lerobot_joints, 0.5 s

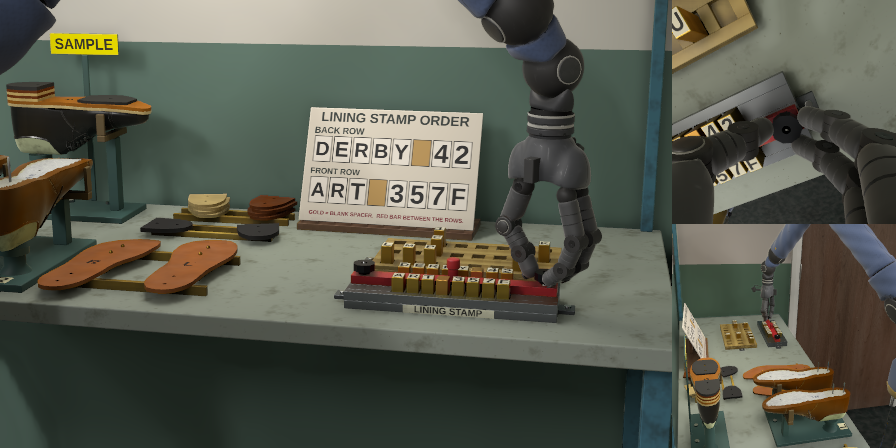R joints -26 143 -65 98 12 37 -115, 352 -951 861, 0 0 -100, -60 -80 0, 20, tips 0 -22 176, 15 22 178, -15 19 178. Torso joints 532. Base. Camera -1084 -784 1294, 96 7 -25, 7 -100 -1
{"j1.pos": -26.0, "j2.pos": 142.5, "j3.pos": -64.8, "j4.pos": 98.1, "j5.pos": 12.0, "j6.pos": 37.3, "j7.pos": -115.4, "grip.pos": 13, "thumb_x.pos": 0.0, "thumb_y.pos": -21.7, "thumb_z.pos": 176.3, "index_x.pos": 15.2, "index_y.pos": 22.1, "index_z.pos": 177.6, "middle_x.pos": -15.2, "middle_y.pos": 18.6, "middle_z.pos": 177.5, "t1.pos": 532.3, "forward.pos": 0.0, "left.pos": 0.0, "turn_left.pos": 0.0}

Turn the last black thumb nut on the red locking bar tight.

{"j1.pos": -15.6, "j2.pos": 138.1, "j3.pos": -59.5, "j4.pos": 97.9, "j5.pos": -6.8, "j6.pos": 37.3, "j7.pos": -61.2, "grip.pos": 3, "thumb_x.pos": 0.0, "thumb_y.pos": -10.2, "thumb_z.pos": 172.3, "index_x.pos": 15.2, "index_y.pos": 15.6, "index_z.pos": 175.6, "middle_x.pos": -15.2, "middle_y.pos": 10.9, "middle_z.pos": 175.0, "t1.pos": 533.0, "forward.pos": 0.1, "left.pos": 0.0, "turn_left.pos": 0.0}
